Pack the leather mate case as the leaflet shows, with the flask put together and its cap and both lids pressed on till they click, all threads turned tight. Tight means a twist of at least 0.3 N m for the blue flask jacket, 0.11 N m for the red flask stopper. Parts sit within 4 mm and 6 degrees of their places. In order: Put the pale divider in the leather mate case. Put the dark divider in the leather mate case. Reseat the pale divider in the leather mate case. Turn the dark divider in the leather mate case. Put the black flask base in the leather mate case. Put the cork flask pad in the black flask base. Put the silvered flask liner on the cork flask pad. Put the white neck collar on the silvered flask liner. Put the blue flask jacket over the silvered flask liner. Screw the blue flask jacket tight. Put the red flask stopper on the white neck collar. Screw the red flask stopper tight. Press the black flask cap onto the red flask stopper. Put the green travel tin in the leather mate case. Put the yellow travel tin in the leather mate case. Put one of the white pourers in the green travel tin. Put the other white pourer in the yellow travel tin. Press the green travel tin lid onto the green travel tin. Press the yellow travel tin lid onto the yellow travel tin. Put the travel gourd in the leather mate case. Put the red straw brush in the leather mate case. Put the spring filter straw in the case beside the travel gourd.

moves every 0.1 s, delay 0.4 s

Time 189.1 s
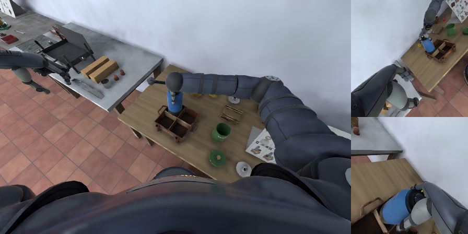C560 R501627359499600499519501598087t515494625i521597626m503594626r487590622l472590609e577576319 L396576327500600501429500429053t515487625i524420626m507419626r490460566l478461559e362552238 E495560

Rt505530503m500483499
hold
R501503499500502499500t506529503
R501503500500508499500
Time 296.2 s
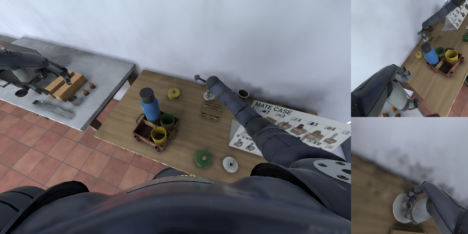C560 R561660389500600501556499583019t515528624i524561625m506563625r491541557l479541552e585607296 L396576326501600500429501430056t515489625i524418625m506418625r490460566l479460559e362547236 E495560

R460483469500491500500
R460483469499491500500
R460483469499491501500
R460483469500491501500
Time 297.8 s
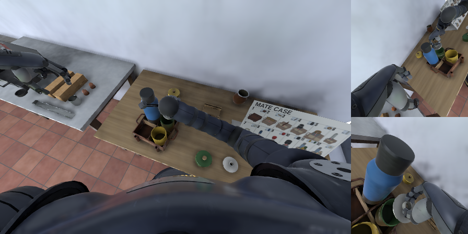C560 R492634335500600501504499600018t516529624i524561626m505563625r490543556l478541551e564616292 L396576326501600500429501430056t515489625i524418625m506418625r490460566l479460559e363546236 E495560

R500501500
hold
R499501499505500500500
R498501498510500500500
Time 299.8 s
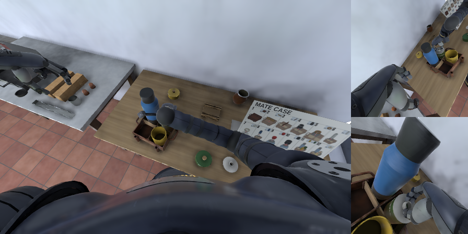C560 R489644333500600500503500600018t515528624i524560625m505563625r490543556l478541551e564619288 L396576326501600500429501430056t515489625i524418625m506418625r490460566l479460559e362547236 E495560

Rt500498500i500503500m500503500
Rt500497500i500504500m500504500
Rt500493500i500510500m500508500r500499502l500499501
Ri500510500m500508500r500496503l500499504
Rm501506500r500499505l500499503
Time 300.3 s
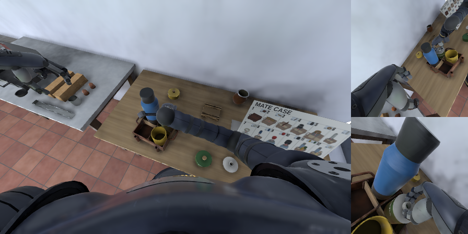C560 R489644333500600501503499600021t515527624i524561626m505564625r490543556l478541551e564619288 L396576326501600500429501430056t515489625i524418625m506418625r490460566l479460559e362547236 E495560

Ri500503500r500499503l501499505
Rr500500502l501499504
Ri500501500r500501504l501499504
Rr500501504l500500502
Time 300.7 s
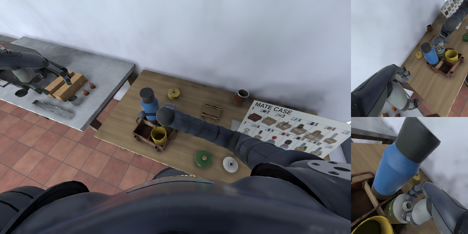C560 R489644333500600501503500600036t515521624i524571626m505572625r490541558l478541553e564619288 L396576326501600500429501430056t515489625i524418625m506418625r490460566l479460559e362547236 E495560

Rr500500502
Rr500499501l500500501
Rr500499501
R500494500
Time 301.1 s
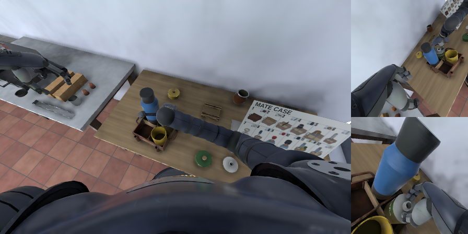C560 R489644333500600501503499600040t515519624i524574626m506574625r490541563l479539559e564619288 L396576326501600500429501430056t515489625i524418625m506418625r490460566l479460559e362547236 E495560

R500482500r500500501
R510477499500495500500
R529481496500486500500e538490506
R545489494500479500500e562486499
R552496493500475500500e573481489
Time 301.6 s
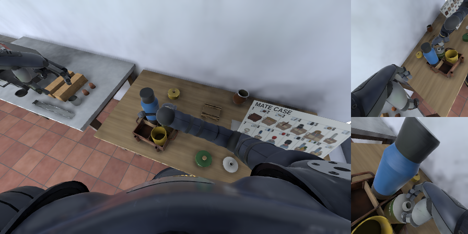C560 R489642333499600501503499600040t515519624i524574626m506574625r490540565l478539560e564618289 L396576326501600500429501430056t515489625i524418625m506418625r490460566l479460559e362547236 E495560

R553500491499474499500e575474482
R552502491499474499500e574465478
R551502492500474500500
R552502492500474500500
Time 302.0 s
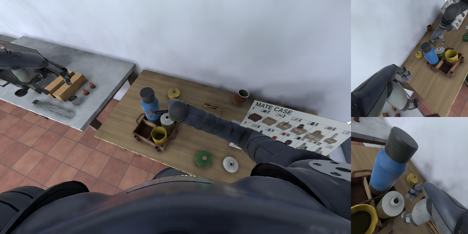C560 R500635332500600501484499599041t515519624i524574626m506574625r490540566l478539560e579614290 L396576326501600500429501430056t515489625i524418625m506418625r490460566l479460559e363547236 E495560

R552502492499474500500
R553502492499474500500
R552502493499475500500
R549502494499476500500
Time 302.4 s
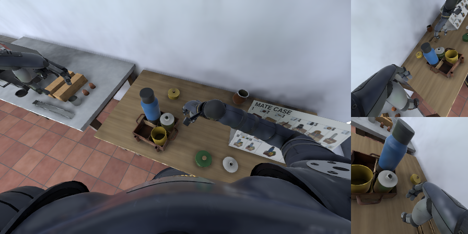C560 R523635328500600501447500585041t515519624i524574626m506574625r490540566l478539560e611600280 L396576326501600500429501430056t515489625i524418625m506418625r490460566l479460559e362547236 E495560

R548502494500476500500
R548502494500476500500
R545502494499478500500
R536501494499481501500
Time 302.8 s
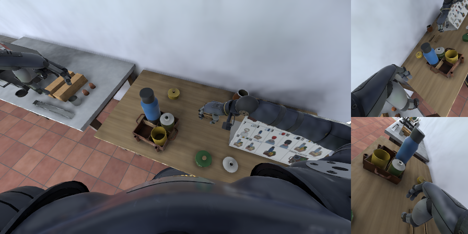C560 R545635325501600500418501558041t515519624i524574626m506574625r490540566l478539560e631576268 L396576326501600500429501430056t515489625i524418625m506418625r490460566l479460559e362547236 E495560

R525501495500486501500
R512501498500493500500
hold
hold
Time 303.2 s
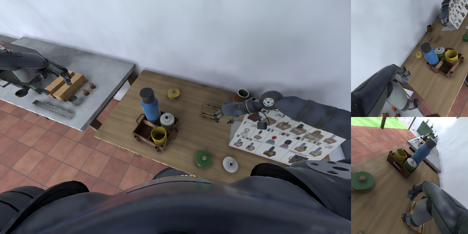C560 R566635322501600500404501527041t515519624i524574626m506574625r490540566l478539560e637562261 L396576326501600500429501430056t515489625i524418625m506418625r490460566l479460559e362547236 E495560

hold
B498500500
B490500500
R500501499 B476500499
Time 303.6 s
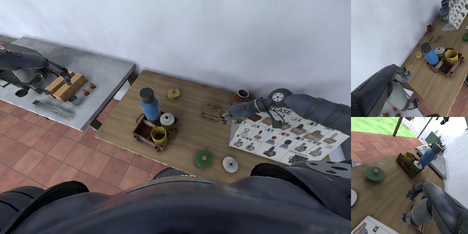C560 R573635321500600500401500514041t515519624i524574626m506574625r490540566l478539560e638559259 L396576326501600500429501430056t515489625i524418625m506418625r490460566l479460559e362547236 E495560

B462500499
B451500499
B444500499
B442500498
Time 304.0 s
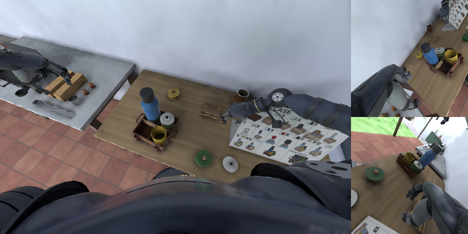C560 R573636320500600499401500514041t515519624i524574626m506574625r490540566l478539560e638559256 L396577326501600499429500430056t515489625i524418625m506418625r490460566l479460559e363546233 E495560

B445500498
B451500498
B461500499
B474500499
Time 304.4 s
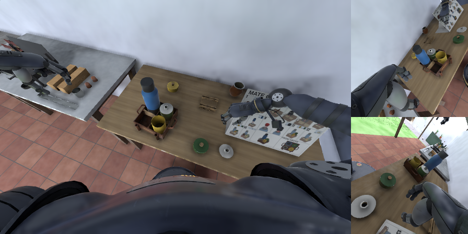C560 R573635321500600500401500514041t515519624i524574626m506574625r490540566l478539560e637560259 L396576326501600500429501430056t515489625i524418625m506418625r490460566l479460559e362547236 E495560

B489500500
hold
hold
hold
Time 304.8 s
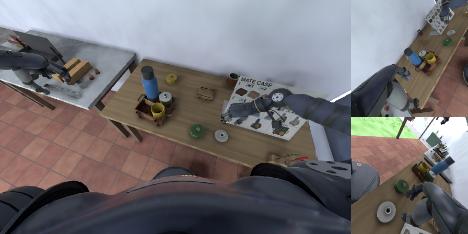C560 R573635321500600501401500514041t515519624i524574626m506574625r490540566l478539560e638560259 L396576327501600500429501430056t515489625i524418625m506418625r490460566l479460559e362547236 E495560

hold
hold
hold
hold
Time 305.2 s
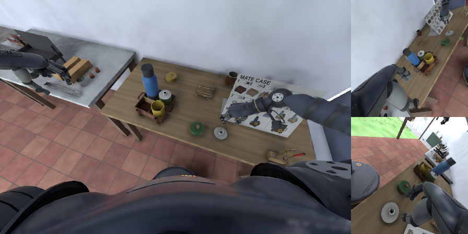C560 R573635320500600500401500514041t515519624i524574626m506574625r490540566l478539560e638559258 L396576326501600500429501430056t515489625i524418625m506418625r490460566l479460559e362547235 E495560

hold
hold
R500511499
R500522499
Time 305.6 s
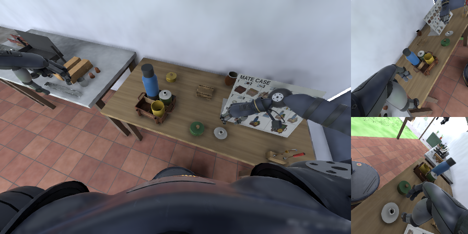C560 R573635321500600500401500514041t515519624i524574626m506574625r490540566l478539560e638559259 L396576326501600500429501430056t515489625i524418625m506418625r490460566l479460559e362547236 E495560

R500532500
R501539501
R501543500
R500543500
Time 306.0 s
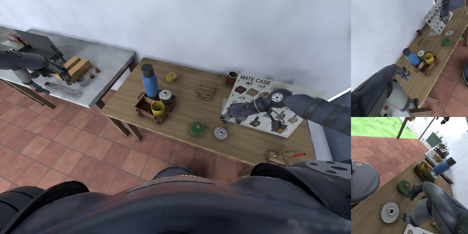C560 R573637321500600500401500514041t515519624i524574626m506574625r490540566l478539560e637560260 L396576326501600500429501430056t515489625i524418625m506418625r490460566l479460559e362547236 E495560

R500539499
R500534500
R500526500
R500518500
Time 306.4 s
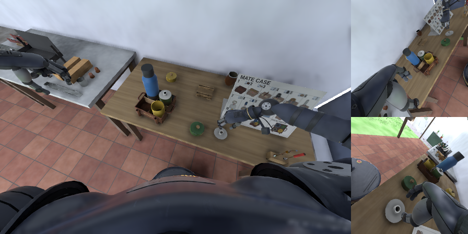C560 R573653321500600500401500514041t515519624i524574626m506574625r490540566l478539560e635569262 L396576326501600500429501430056t515489625i524418625m506418625r490460566l479460559e362547236 E495560

R500509500
hold
hold
R501501500t500504500i500495500m500496500
